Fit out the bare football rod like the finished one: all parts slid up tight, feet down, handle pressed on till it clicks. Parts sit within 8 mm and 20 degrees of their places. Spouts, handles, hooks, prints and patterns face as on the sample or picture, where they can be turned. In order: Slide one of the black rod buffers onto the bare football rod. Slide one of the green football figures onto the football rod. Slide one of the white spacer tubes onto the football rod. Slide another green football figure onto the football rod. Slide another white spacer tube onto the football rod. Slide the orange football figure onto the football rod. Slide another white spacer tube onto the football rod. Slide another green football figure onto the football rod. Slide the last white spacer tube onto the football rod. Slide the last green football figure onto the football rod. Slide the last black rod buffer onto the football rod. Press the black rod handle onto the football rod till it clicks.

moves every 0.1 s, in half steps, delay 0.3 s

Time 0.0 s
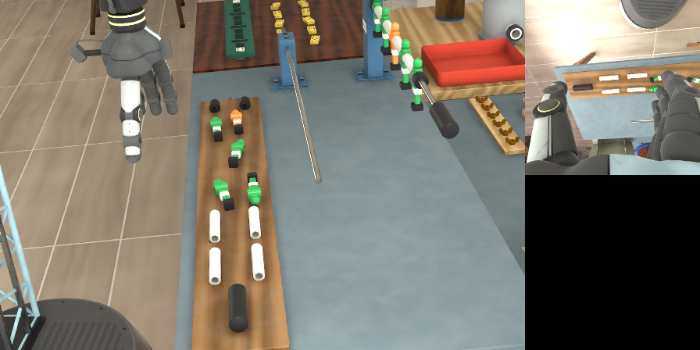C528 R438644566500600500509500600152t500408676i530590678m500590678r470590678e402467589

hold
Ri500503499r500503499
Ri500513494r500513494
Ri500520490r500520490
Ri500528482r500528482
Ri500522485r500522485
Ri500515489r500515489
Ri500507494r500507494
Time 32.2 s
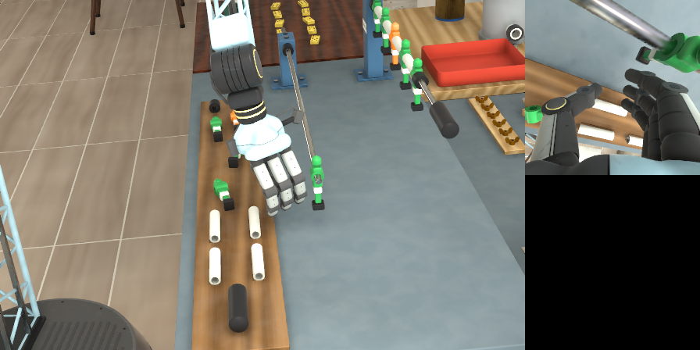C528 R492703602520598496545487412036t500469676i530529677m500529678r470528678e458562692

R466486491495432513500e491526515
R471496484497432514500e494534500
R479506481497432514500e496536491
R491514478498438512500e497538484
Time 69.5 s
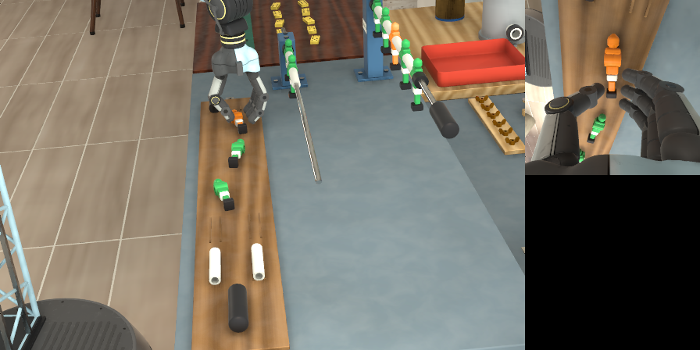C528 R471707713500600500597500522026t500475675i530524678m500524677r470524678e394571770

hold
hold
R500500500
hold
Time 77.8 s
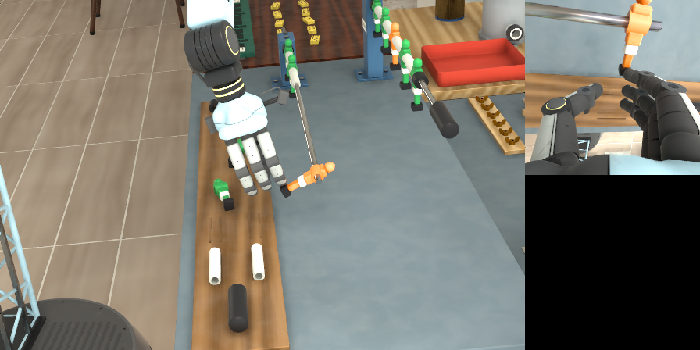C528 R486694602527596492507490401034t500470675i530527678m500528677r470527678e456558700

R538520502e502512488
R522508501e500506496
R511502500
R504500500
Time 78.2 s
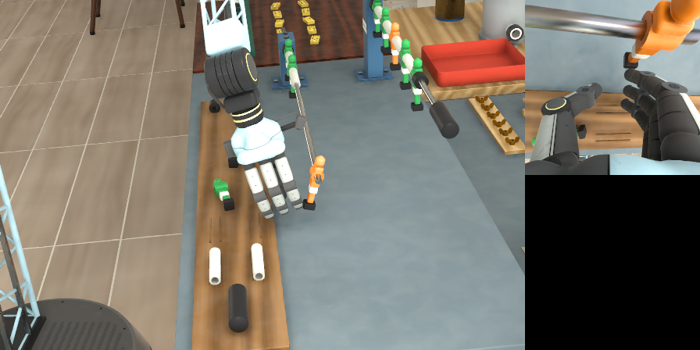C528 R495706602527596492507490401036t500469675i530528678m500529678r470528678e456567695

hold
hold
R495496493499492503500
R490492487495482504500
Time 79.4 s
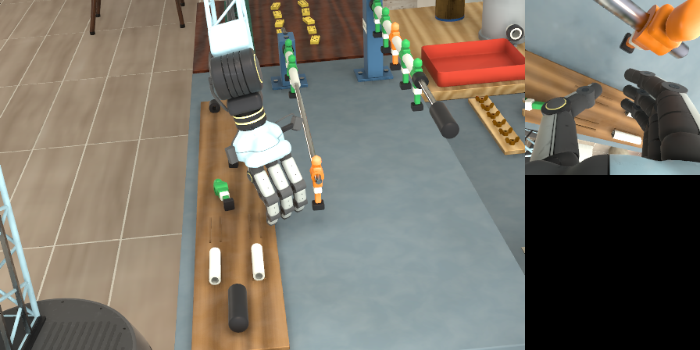C528 R491703591519598495551486415036t500469675i530528678m500529678r470528678e456574691

R481500430497432514500e499538442
R484506431498434512500e497540436
R489510437500440511500e496536439
R493510447499448509500e495530446
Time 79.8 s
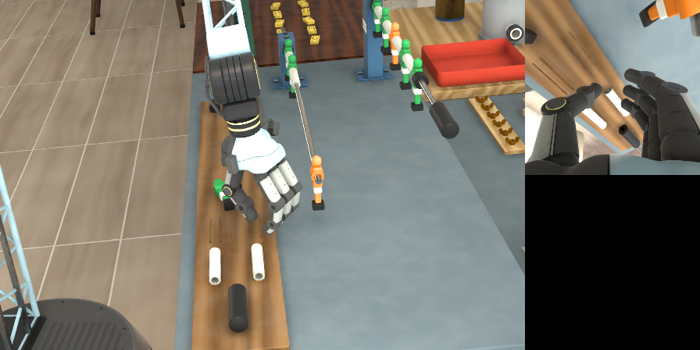C528 R485700578510599498587490451036t500469675i530528678m500529678r470528678e456582682

R494508461500462506500e494522461
R496504476499476503500
R497502488
R501502497500498500500
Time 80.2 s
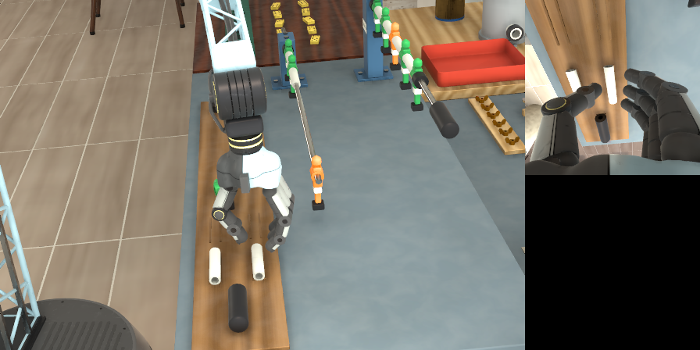C528 R482702565501600500600499494036t500469675i530528678m500529678r470528678e455589669

hold
R500500500500500500500
hold
hold
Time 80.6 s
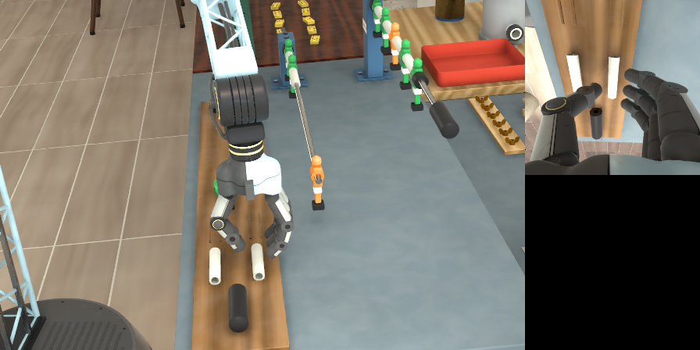C528 R482702561500600500600500505036t500469675i530528678m500529678r470528678e454591666

hold
R500508500t500501500i500499500m500499500r500499500
R500520500t500504500i500496500m500495500r500496500
R500534500e500502485
R500542500t500504500i500496500m500495500r500496500e504494479
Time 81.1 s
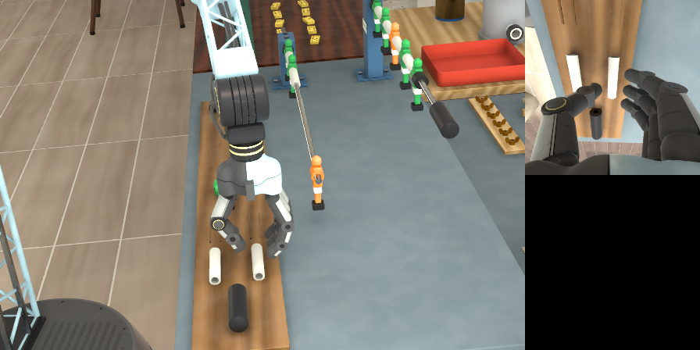C528 R482702561500600500600500505036t500469675i530528678m500529678r470528678e454591666

R500534500i500499500m500498500r500499500e503496481
R500522500t500513496i500494498m500493498r500494498
R500510500t500501500i500499500m500499500r500499500
Rt500506498i500497499m500496499r500497499
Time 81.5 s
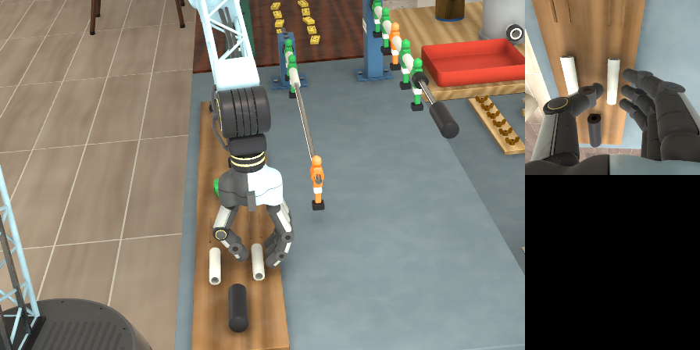C528 R482709561500600500600500505028t500473675i530524678m500524678r470524678e454591663

Rt500496502i500502501m500502501r500502501
hold
Rt500498502i500501501m500500501r500501501
Rt500503501i500497501m500496500r500497501
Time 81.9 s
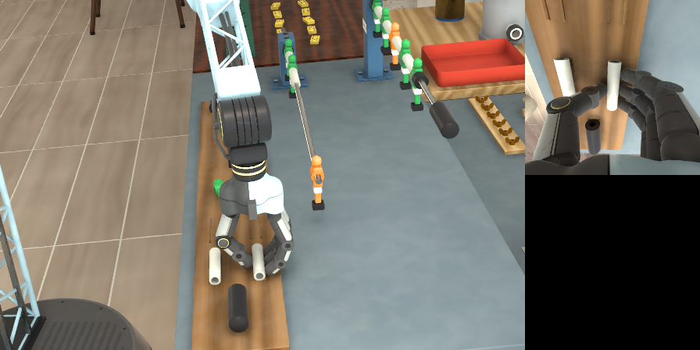C528 R482712561500600500600500505019t500479674i530521677m500521677r470521677e454592661

R500500500
R500502500t500505500i500496500m500495500r500496500
Rt500501500i500495500m500500501r500495500
Ri500495500r500495500
Rt500501500i500499500m500499500r500499500
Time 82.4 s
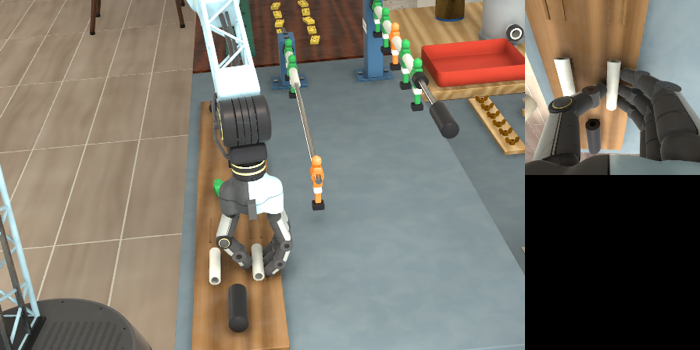C528 R482712561500600500600500505017t500478676i530520678m500519678r470520678e454592661

Rt500517493i500493497m500490497r500493497
R498502501t500533483i500485493m500482492r500485493
R500496500t500543474i500478490m500476489r500478490
R505488502t500541475i500478490r500478490
R518472506t500540476
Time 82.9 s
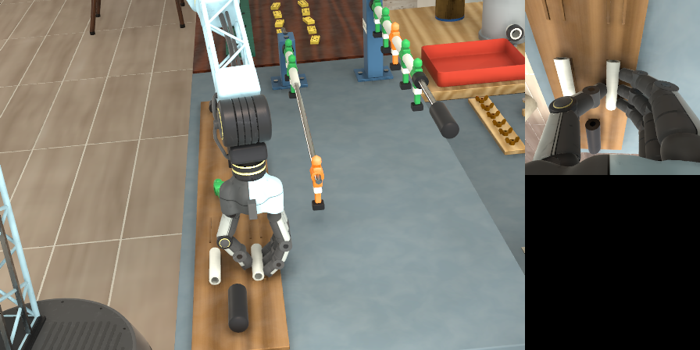C528 R482712561500600500600500505014t500480676i530518678m500517678r470517678e454592661

R533460512i500477490r500477490
R553448519e509472516
R570440527e510472518
R580438531e511466515
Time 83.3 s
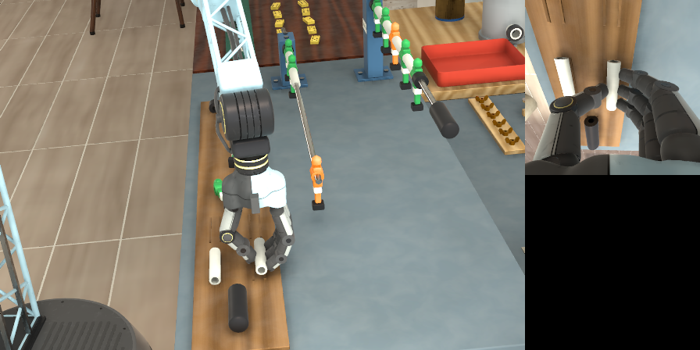C528 R484708562500600500600500505012t500482675i530517678m500517678r470517678e455590662

R587438531e510466509
R581444529e509472505
R569454525e507476501
R549468518e504482500
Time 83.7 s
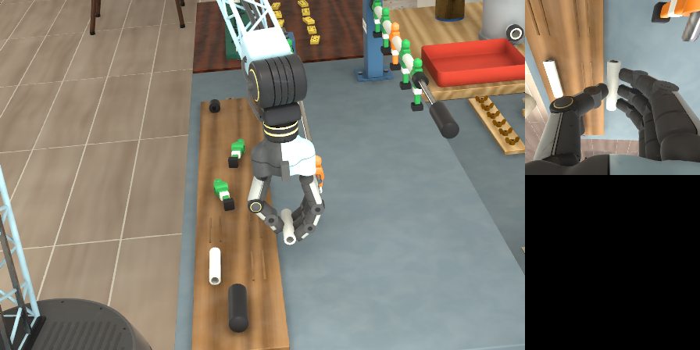C528 R499696568500600500600500505012t500482675i530517678m500517678r470517678e457583666

R531480511e502492499
R513492505e503496497
R504498500
hold
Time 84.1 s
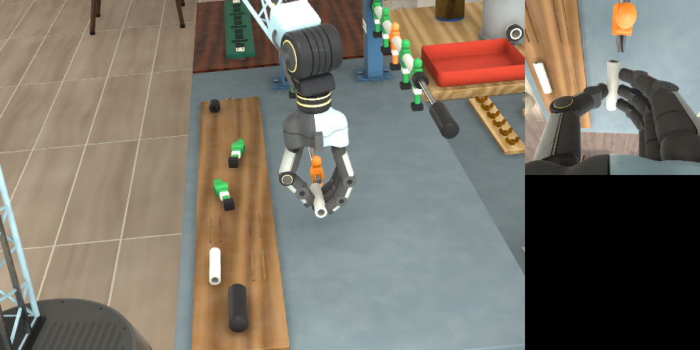C528 R512687572500600500600500505012t500482675i530517678m500517678r470517678e458578666

hold
hold
hold
hold
hold
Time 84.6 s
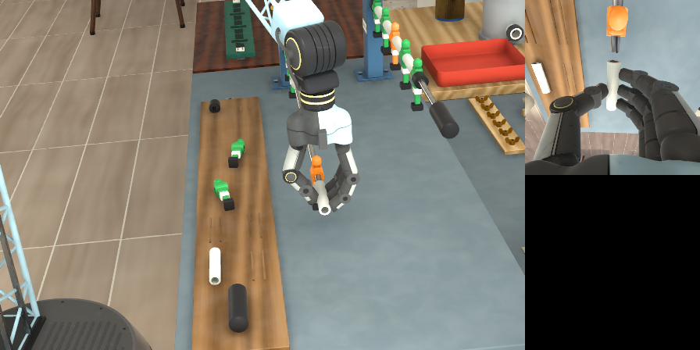C528 R514686572500600500600500505012t500482675i530517678m500517678r470517678e459577666

R501500502
R500500506
R500500511
R498500516
R498500520t500539477m500476489
R497500525
R499500529e496504528
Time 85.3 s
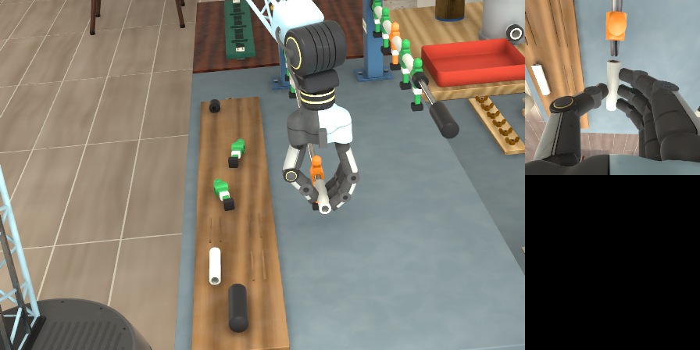C528 R514687574500600500600500505012t500482675i530517678m500517678r470517678e459577667

R498500536
R496500541
R497498549
R497500560e493496551
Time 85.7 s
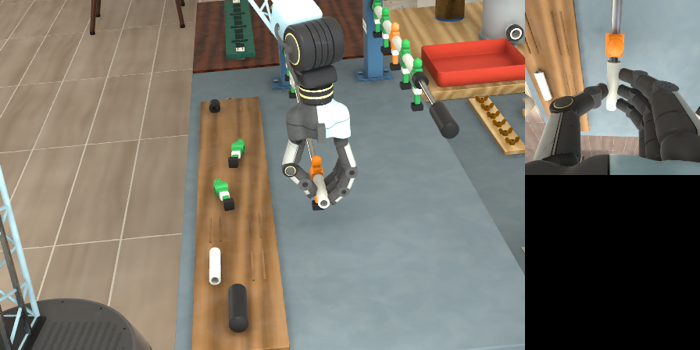C528 R513687580500600500600500505012t500482675i530517678m500517678r470517678e458577672

R496500573501498502500e489500561
R494500583e486498569
R495500596e481492579
R493500607e477490585
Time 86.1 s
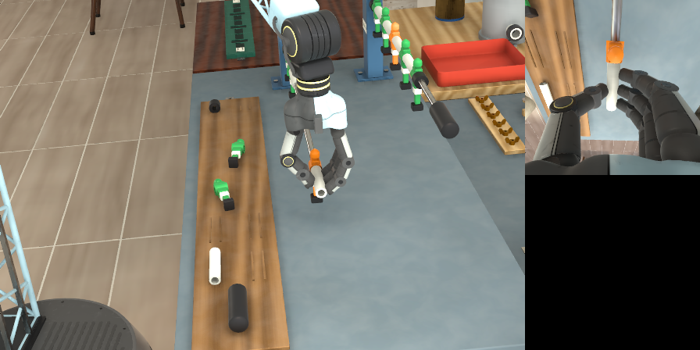C528 R513687590500600500600500505012t500482675i530517678m500517678r470517678e457576681

R493500618e472488592
R494500624e468488594
R493500627e463488594
R493500627e461488588
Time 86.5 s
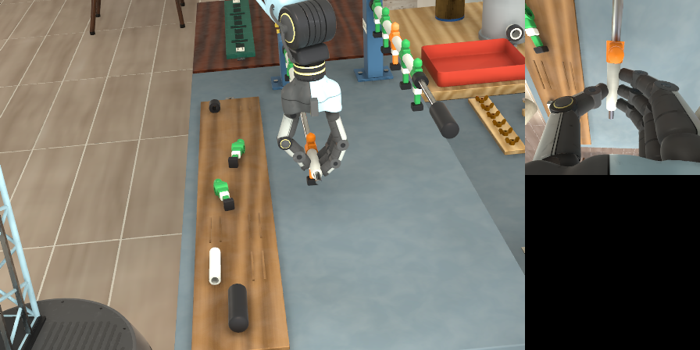C528 R512686609500600499600500505012t500482675i530517678m500517678r470517678e454574697

R492500625e456490586
R492500625e454488582
R493500627e453486578
R493500627e451484575
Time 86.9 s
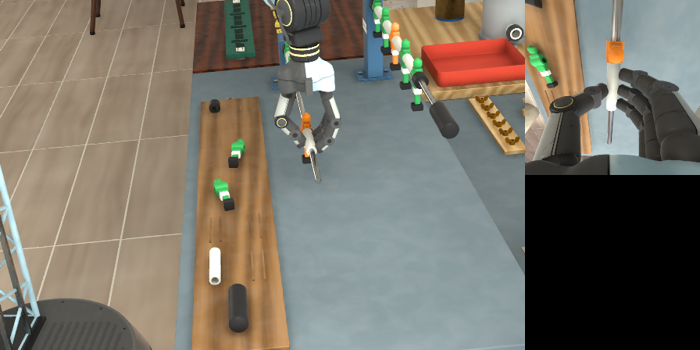C528 R511686634500600499600500506012t500482675i530517678m500517678r470517678e446572717

R493500627e450484571
R492500625t500538478i500476489r500477489e448486567
R493500622e451490560
R492500616e452488555
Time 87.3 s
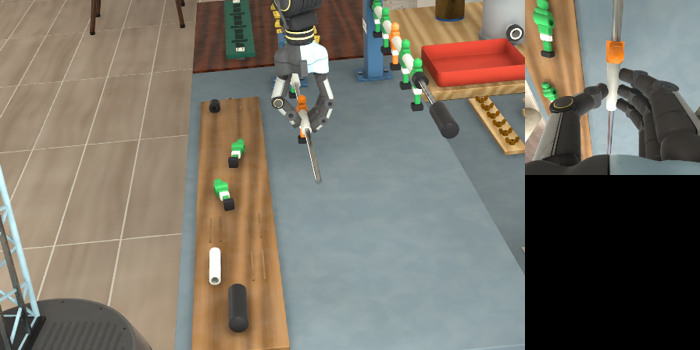C528 R509687659500600499600500505012t500482675i530517678m500517678r470517678e437570733

R494500598e460492543
R495500580e468494533
R495500556e477496523
R498500536
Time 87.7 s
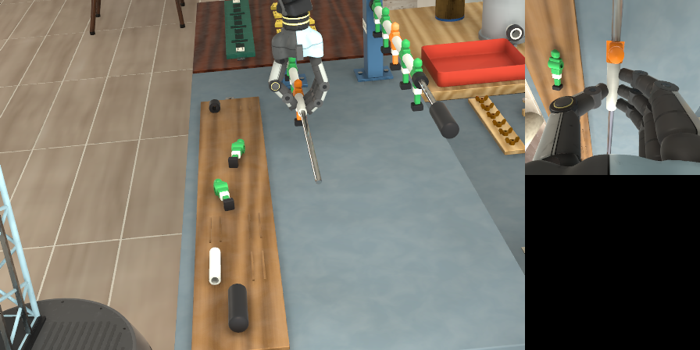C528 R508687682500600500600500506012t500482675i530517678m500517678r470517678e427568746

R499500522
R499500513
hold
hold
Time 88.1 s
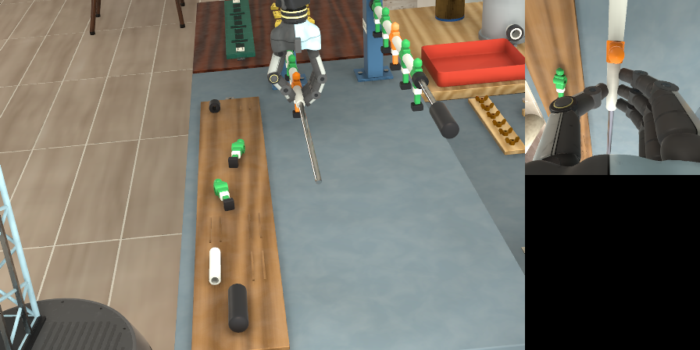C528 R508687692500600500600500506012t500482675i530517678m500517678r470517678e422567751

Rt500520491i500488495m500487495r500488495
R499500507t500501500i500499500m500499500r500499500
R500500504t500499500i500501500m500501500r500501500
hold
R500500500t500500499i500500499m500500499r500500499
R498498496t500500499i500501500m500501500r500501500
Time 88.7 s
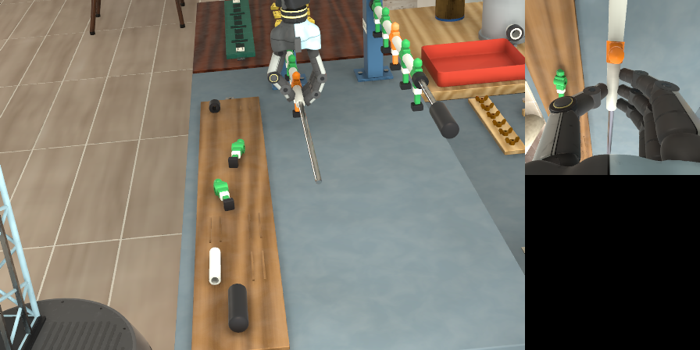C528 R508686692500600500600500506015t500480675i530518678m500518678r470518678e422567751

R494488492500502500500t500496500i500505500m500505500r500505500
R487476486t500490500i500510500m500510500r500510500
R477460475500504500500t500490501i500510500m500511500r500511500e492474512
R466454465500508500500t500493501i500506500m500506500r500506500e492472512
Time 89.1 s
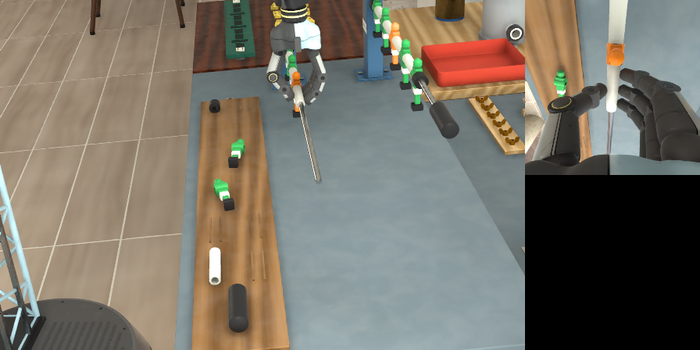C528 R507686693500600500600500506018t500479675i530520678m500520678r470520678e422566751

R450466458500510500500i500502500e488478514
R437490453500510500500e488492512
R425526451498510501500e487510510
R420554453499510503500e491526504
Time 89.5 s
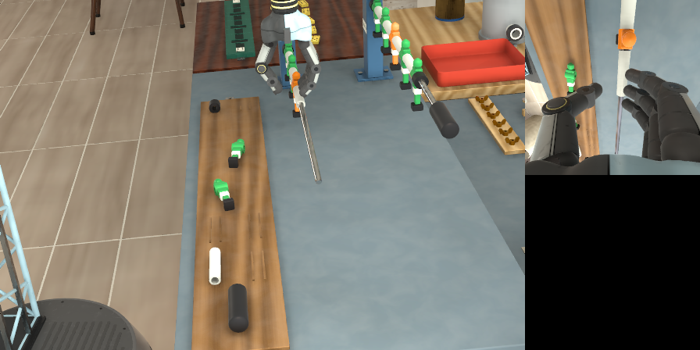C528 R502678687500600500600500501037t500470676i530530678m500530678r470530678e420561753

R416572455501510502500e493542499
R419576456500510500500e492548497
R427572461500510500500e492546497
R439564467498508501500e495542493
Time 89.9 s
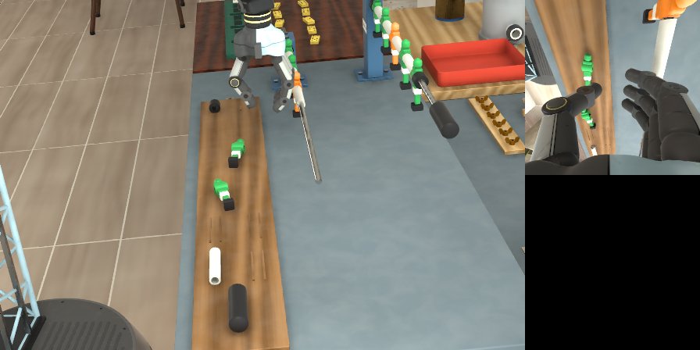C528 R485685677500600500600500494037t500469676i530529678m500530678r470530678e418562755

R458546477498506501500e499532492
R474528485e497520497
R488512492500502500500
hold
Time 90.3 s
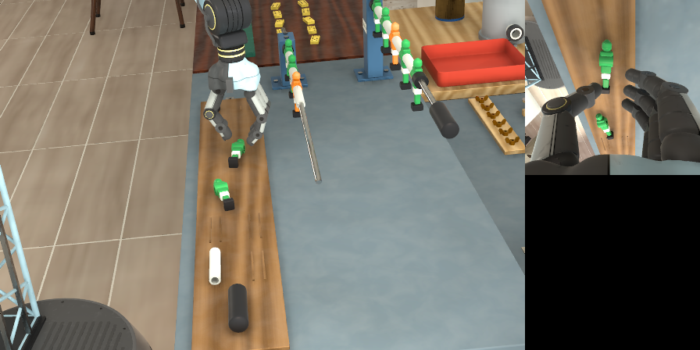C528 R471700670500600500599500487037t500469676i530529678m500530678r470530678e417572754

hold
hold
R500500500
hold
hold
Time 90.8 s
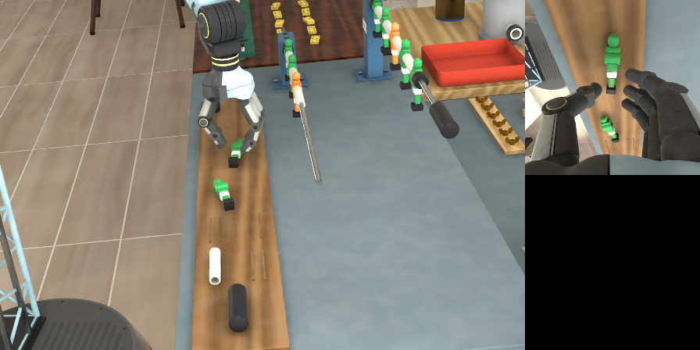C528 R469702668500600500599500486037t500469676i530529678m500530678r470530678e416575754

R500510500t500504500i500496500m500496500r500497500e508496494
R500522500i500495500m500494500r500495500e517492489
R500536500t500504500i500495500e523494482
R500542500t500504499i500498500m500498499r500498500e518506481
R501536502t500511497i500495499m500495499r500495499
R500524500t500501500i500499500m500499500r500499500
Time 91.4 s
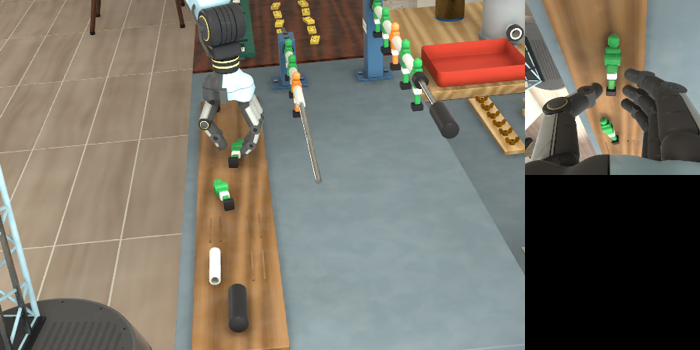C528 R469705668500600500599500486032t500471676i530527678m500527678r470527678e418574753

hold
R500502500m500502500
Rt500497501
Ri500502501
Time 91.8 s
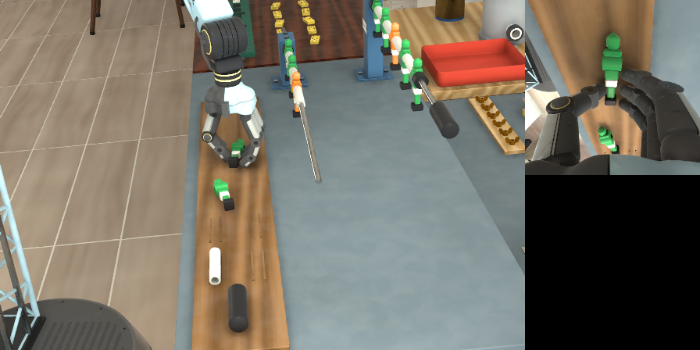C528 R469712668500600500599500486021t500478675i530523678m500522678r470523678e421576750

Rt500500501i500499501m500499501r500499501
R500502500t500504500i500496500m500496500r500496500
R500504500i500495500
Rt500505500i500494500m500495500r500495500
Rt500505500i500495500m500495500r500495500
Ri500495500
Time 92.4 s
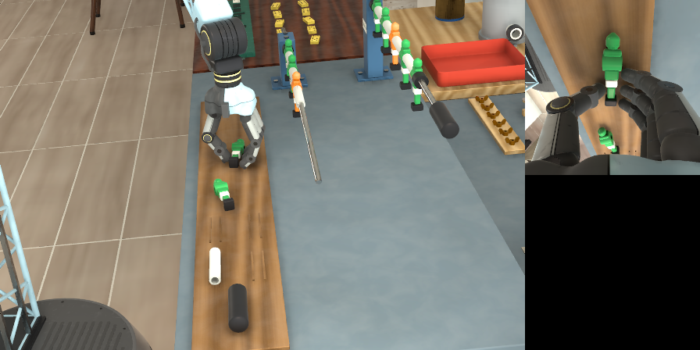C528 R469712668500600500599500486024t500476676i530522678m500523678r470523678e421576750

Rt500499500i500499500m500495500r500499500
Rm500495500
Rm500495500
Rm500495500r500501500
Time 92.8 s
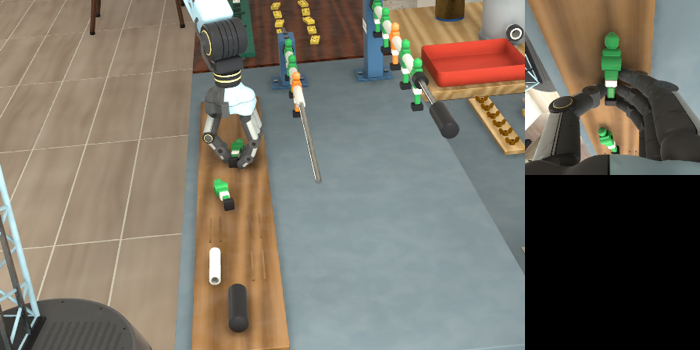C528 R469712668500600500599500486015t500479676i530517678m500517678r470518678e421576750

Rm500495500
Rt500508498i500496499m500496499r500496499
Rt500525489i500487495m500488494r500487495
R499498498t500538479i500479491m500481490r500479491
R501488491500502500500t500540476i500478490m500478489r500478490
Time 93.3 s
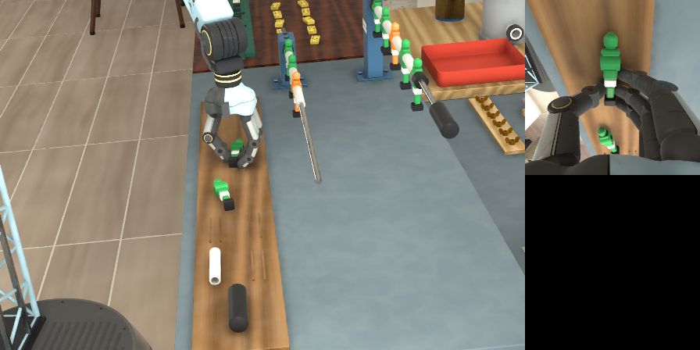C528 R469712668500600500599500486012t500477676i530516678m500512678r470518678e421576750

R505472472499510498500i500477490m500477489r500477490
R510458450500520496500e525478483
R515448422500530494500e540478466
R520446403500536494500e556472448
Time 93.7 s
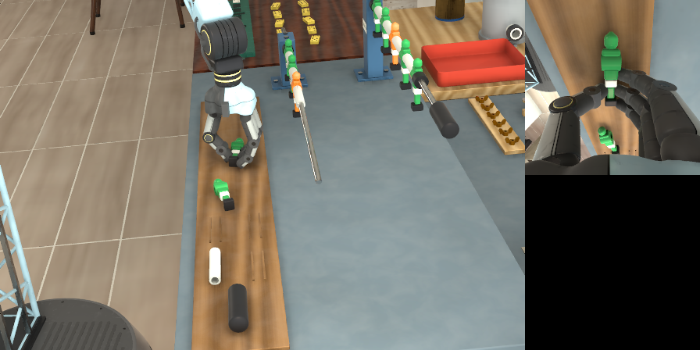C528 R469711668500600500599500485007t500481674i530515678m500512678r470517677e421575749

R524448388500542494500e567468433
R528454380501544491500e568474424
R531454378501544491500e566478416
R531458378502544490500e564480410
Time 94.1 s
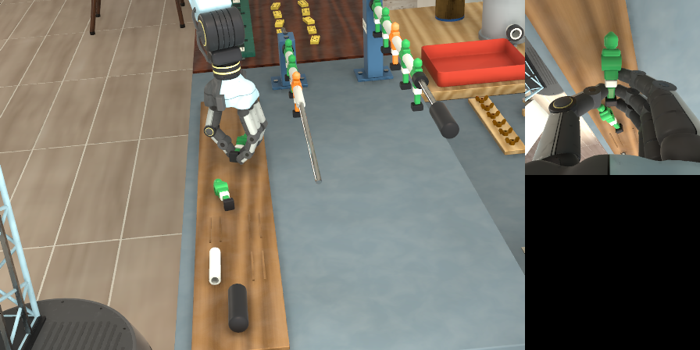C528 R472701653504600499594496466007t500481674i530515678m500512678r470516677e429570743

R533460378502544490500e561474407
R533460378502544490500e557472402
R532458376502544490500e551472400
R531458378504542490500e545472401
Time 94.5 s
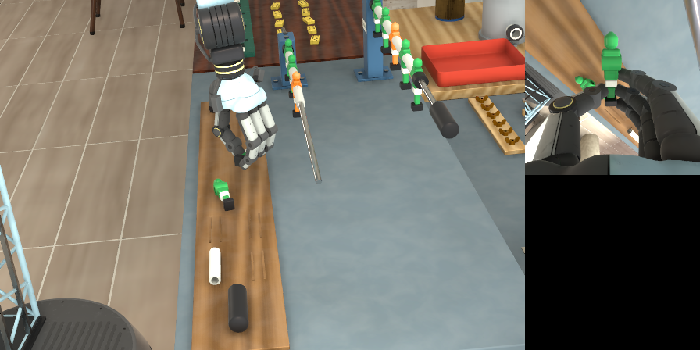C528 R478691627510599498578491438007t500481674i530515678m500512678r470516677e443564725

R532460380504542490500e539474401
R534466386504544490500e532478402
R537490406506544489500e525490409
R544514434505542487500e516498430
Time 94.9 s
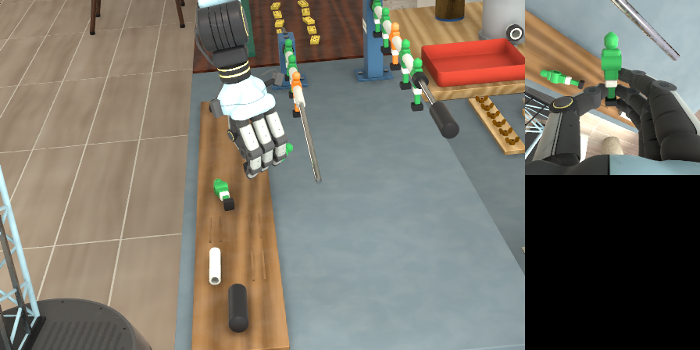C528 R485683601516599497553489416007t500481674i530515678m500512678r470516677e455559703

R547540467506538489500e507516456
R544554492505532491500
R533550506503524492500
R522538510502516495500
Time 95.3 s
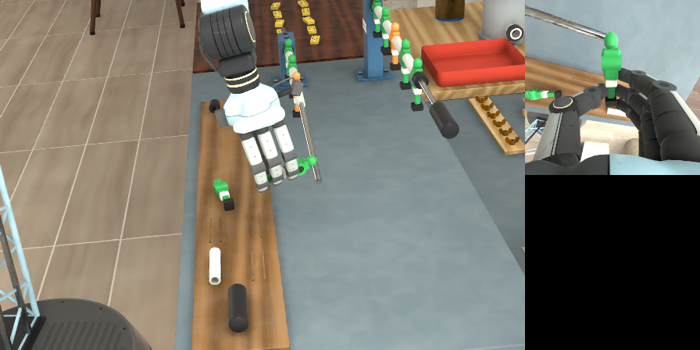C528 R493680580522597495523490403007t500481674i530515678m500512678r470517677e460556683

R510518509
hold
hold
hold
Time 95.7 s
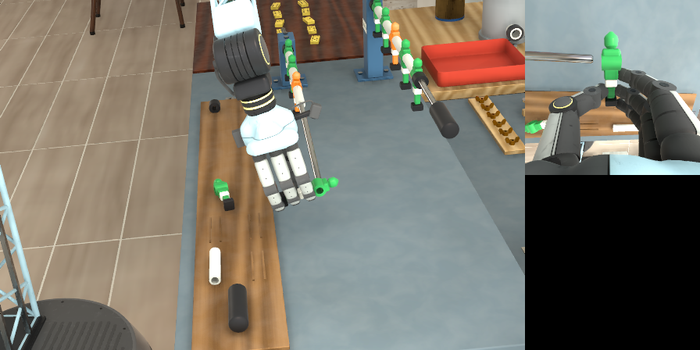C528 R500690579526596494504493400007t500481674i530515678m500512678r470517677e461560678

hold
Rt500537478i500477489m500476488
hold
R500500500
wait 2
